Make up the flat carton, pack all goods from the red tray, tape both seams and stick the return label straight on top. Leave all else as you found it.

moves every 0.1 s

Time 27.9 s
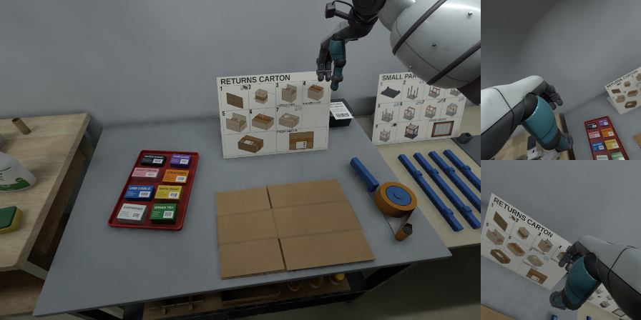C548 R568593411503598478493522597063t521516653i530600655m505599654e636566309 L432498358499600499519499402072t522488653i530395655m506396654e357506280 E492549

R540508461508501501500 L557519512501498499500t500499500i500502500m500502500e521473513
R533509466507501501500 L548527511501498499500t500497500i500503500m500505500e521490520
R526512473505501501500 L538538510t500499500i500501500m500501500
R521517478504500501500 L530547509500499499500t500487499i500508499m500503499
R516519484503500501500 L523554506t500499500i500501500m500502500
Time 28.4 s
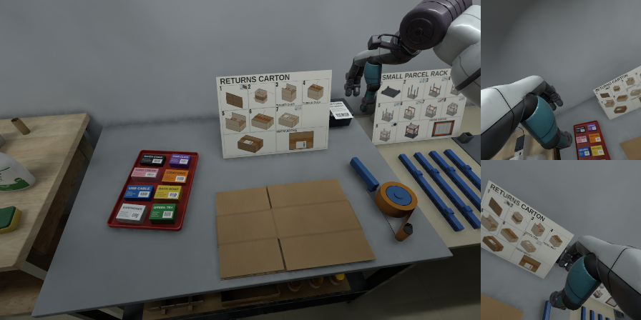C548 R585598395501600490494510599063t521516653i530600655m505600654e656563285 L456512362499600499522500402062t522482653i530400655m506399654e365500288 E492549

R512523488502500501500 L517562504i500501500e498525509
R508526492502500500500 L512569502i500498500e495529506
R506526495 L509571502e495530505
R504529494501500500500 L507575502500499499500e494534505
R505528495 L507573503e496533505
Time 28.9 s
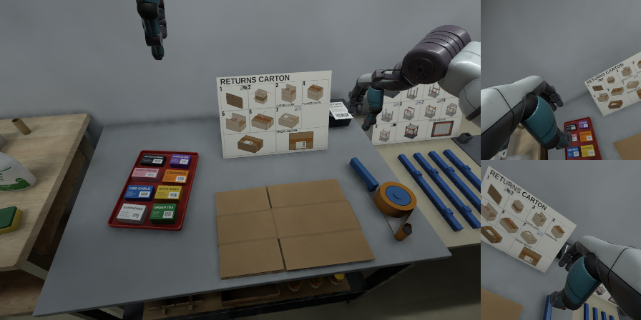C548 R589612391501600494494506600063t521516653i530600655m505600654e660563276 L463547364500600500522500403063t522484653i530400655m506400654e364515293 E492549

R505528495501500501500 L508573502e498535506
R506527495 L508572501e501536507
R506527495502501500500 L508573501e502536507
R505528495 L508574502e503536507
R504527495 L508573502501500500500e505536507
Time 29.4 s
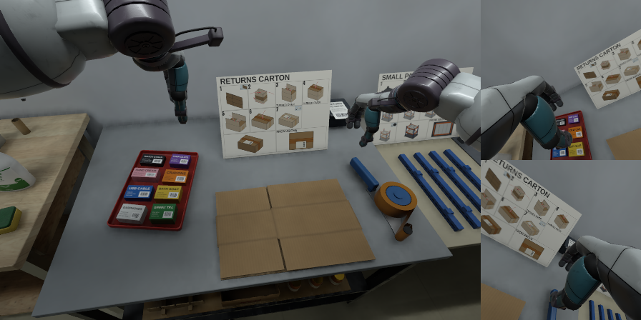C548 R592626388501600496495504600063t521516653i530600655m505600654e662564271 L467584365500600499523499403063t522484653i530400655m506400654e364533296 E492549

R505527495501500501500 L508573502e506536506
R506528495502500501500 L508573501e508537506
R506527495 L508572501e509538505
R506528494501500500500 L508573502500499500500e510539505
R505527495502500500500 L507573503e512539504
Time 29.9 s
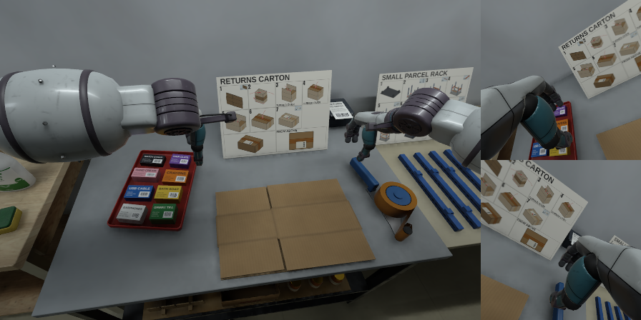C548 R595640386500600498495502600063t521516653i530600655m505600654e663565268 L471622366500600500523500403063t522484653i530400655m506400654e369552299 E492549

R505528495 L507574502e513539503
R505527495 L507572502e513539502
R504519496501500500500 L506552501e510528501
R502510497 L502525500
hold
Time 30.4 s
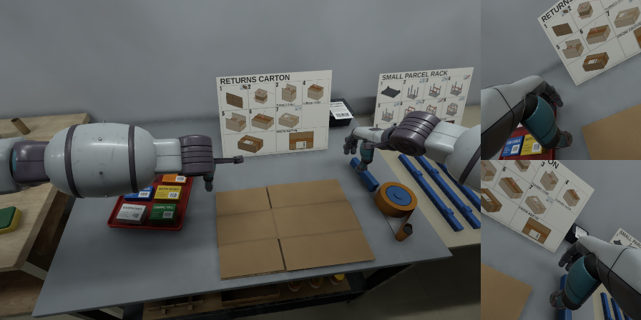C548 R597651384500600500495500600063t521516653i530600655m505600654e663567265 L474651366500600499524499403063t522484653i530400655m506400654e374567300 E492549

L499500500
R499501500
hold
hold
R500500502 L500499501
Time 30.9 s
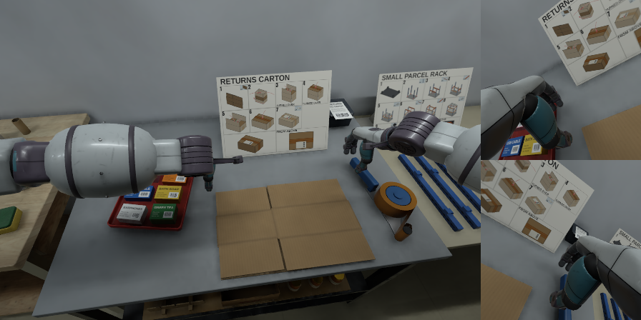C548 R597651384500600500495500600063t521516653i530600655m505600654e663567266 L474651366500600500524500403063t522484653i530400655m506400654e374568300 E492549

L500499501
hold
hold
hold
B495501500
B482502499
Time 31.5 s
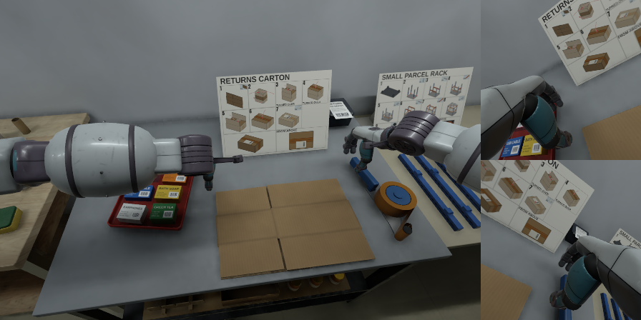C548 R597651384500600500495500600063t521516653i530600655m505600654e663568266 L474651366500600499524499403063t522484653i530400655m506400654e374567300 E492549

B466505498
B452507497
B444508496
B441508496
B445508497
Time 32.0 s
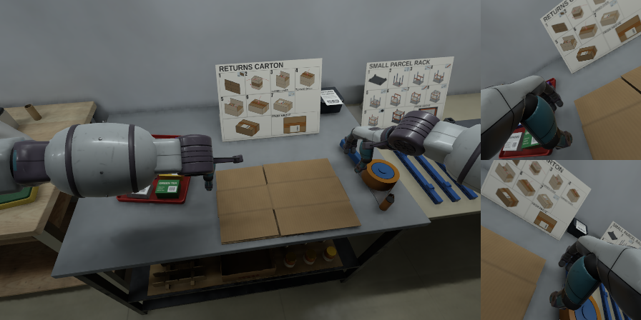C548 R597650385500600500495500600063t521516653i530600655m505600654e663568271 L474650367500600500524500403063t522484653i530400655m506400654e374568305 E492549

B455506498
B470504498
B486502499
hold
R500504504
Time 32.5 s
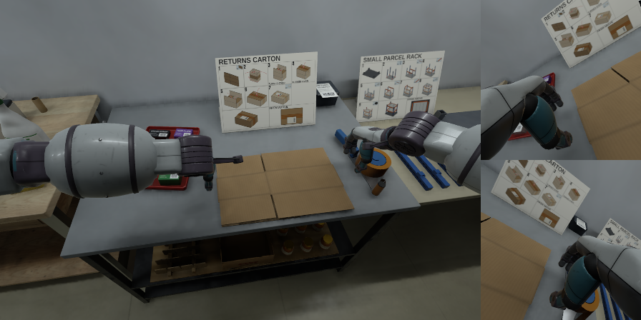C548 R597651385500600500495500600063t521516653i530600655m505600654e663568266 L474650367500600500524500403063t522484653i530400655m506400654e374568301 E492548

hold
hold
hold
hold
hold
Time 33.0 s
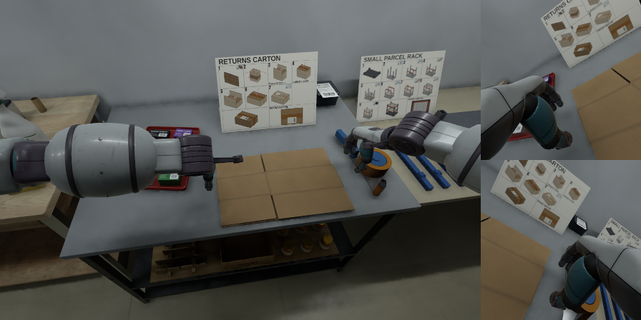C548 R597651385500600500495500600063t521516653i530600655m505600654e663568267 L474650367500600500524500403063t522484653i530400655m506400654e374568301 E492549

hold
hold
hold
Le499506498
Le499517493
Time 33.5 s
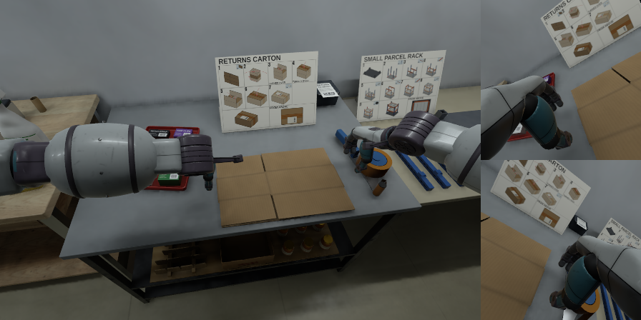C548 R597651385500600500495500600063t521516653i530600655m505600654e663567266 L474650367500600500524500403063t522484653i530400655m506400654e374568300 E492549

Le498528488
Le499531486
Le501532486
Le502531486
Le503531486
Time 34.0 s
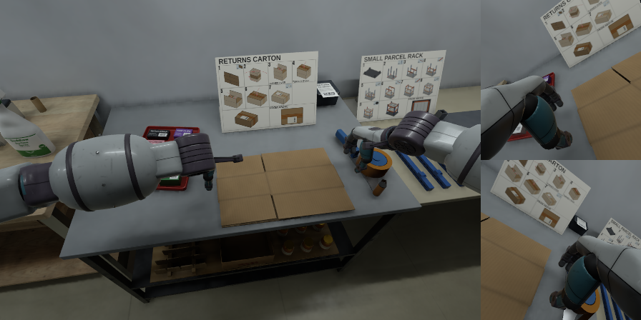C548 R597651385500600500495500600063t521516653i530600655m505600654e663568266 L474650367500600499524499403063t522484653i530400655m506400654e374583294 E492549

Le504531485
Le506531485
Le507530485
L500502499e508531485
Le509530485
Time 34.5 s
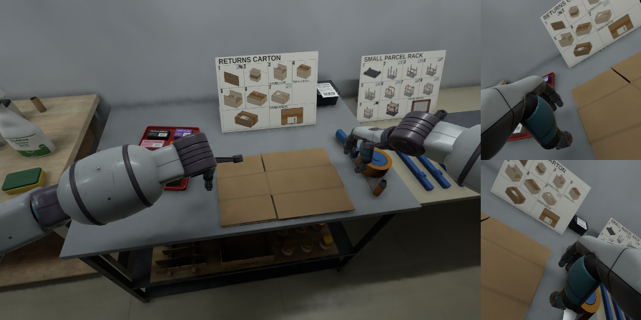C548 R597651385500600500495500600063t521516653i530600655m505600654e663568266 L474650367500600499524499403063t522484653i530400655m506400654e377598286 E492549

Le511530485
Le512529485
Le513527486
hold
hold
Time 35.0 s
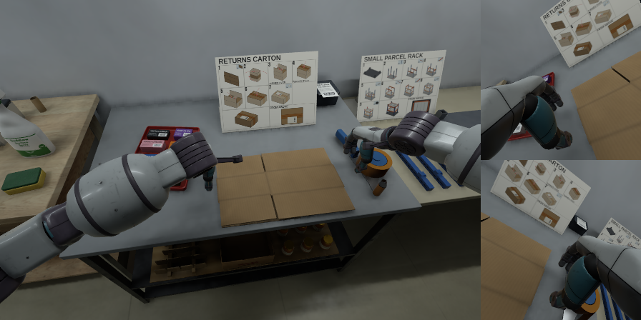C548 R597651385500600500495500600063t521516653i530600655m505600654e663568266 L474650367500600500524500403063t522484653i530400655m506400654e382611279 E492549

hold
hold
R500517499 L501517499
R500532499 L502533499
R500538498 L502539498
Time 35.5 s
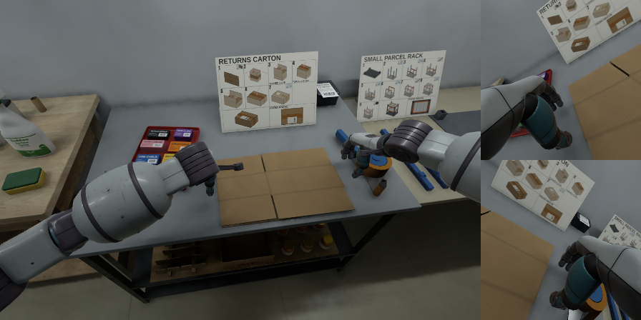C548 R597659384500600500495500600063t521516653i530600655m505600654e662570267 L474659366500600499524499403063t522484653i530400655m506400654e383614278 E492549

R500528501 L501529501
R500521500 L501521500
R500517499 L500517499
R500513500 L500513499
R500512500 L499513499
